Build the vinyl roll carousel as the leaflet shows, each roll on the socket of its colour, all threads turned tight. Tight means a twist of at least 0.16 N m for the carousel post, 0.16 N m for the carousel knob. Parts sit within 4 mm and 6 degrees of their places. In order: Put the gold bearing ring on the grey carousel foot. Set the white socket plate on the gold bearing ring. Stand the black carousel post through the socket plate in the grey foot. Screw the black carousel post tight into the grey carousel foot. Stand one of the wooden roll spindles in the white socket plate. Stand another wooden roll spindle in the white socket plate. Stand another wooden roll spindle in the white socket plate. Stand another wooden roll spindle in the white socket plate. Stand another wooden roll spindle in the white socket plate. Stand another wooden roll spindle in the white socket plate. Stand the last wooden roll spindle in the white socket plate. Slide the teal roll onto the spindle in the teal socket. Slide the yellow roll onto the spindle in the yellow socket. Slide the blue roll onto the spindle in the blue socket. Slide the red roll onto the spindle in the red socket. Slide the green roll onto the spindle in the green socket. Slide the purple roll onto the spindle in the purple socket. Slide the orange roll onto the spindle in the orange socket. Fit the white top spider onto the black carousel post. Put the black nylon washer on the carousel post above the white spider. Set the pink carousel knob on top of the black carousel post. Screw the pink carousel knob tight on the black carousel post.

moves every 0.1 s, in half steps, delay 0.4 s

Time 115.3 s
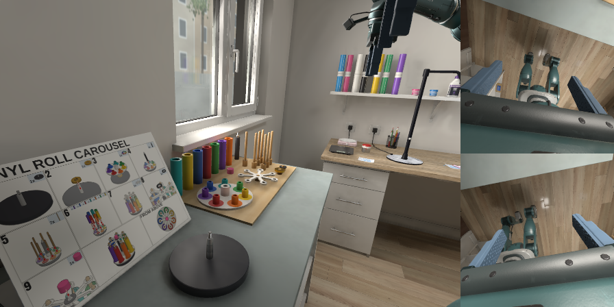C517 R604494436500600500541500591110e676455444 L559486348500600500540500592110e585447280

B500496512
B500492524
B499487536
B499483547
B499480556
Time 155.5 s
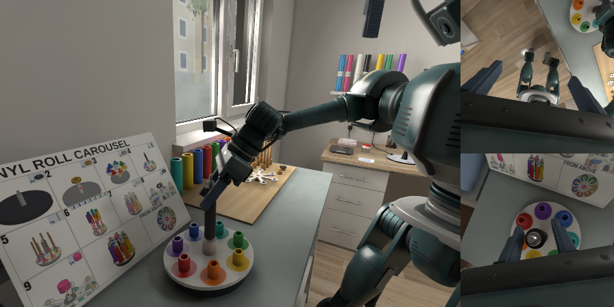C517 R487565368443582493488500599046e535537444 L552486326500600500468500595110e617448293

R504502499502500482500
R506502500504500475500
R507502502504500469500
R507502502504500464500
R509502501506500464500
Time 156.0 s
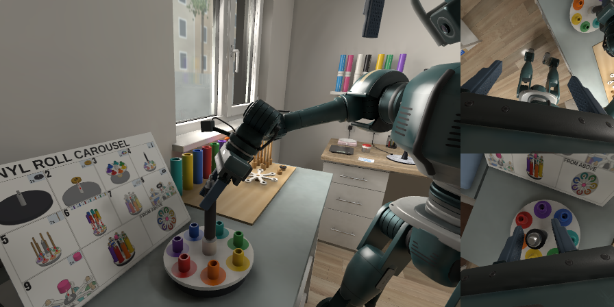C517 R487565368449586494488500599046e535536443 L552486326500600500468500595110e617448293

R509500501504500464500
R511500500504500464500
R508500499503500467500
R506500500504500475500
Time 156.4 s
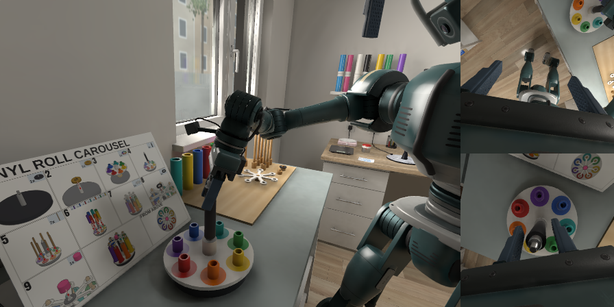C517 R489566369469595497487499599046e534534439 L552486326500600500468500595110e617448293

R504500501502500482500
R503498501500500489500
hold
R500500500
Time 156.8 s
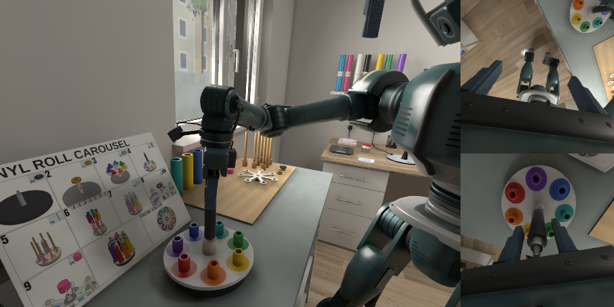C517 R491565369493600500487499599046e533530432 L552486326500600500468500595110e617448293

hold
hold
R500502500500484500490
R500502500500472500468
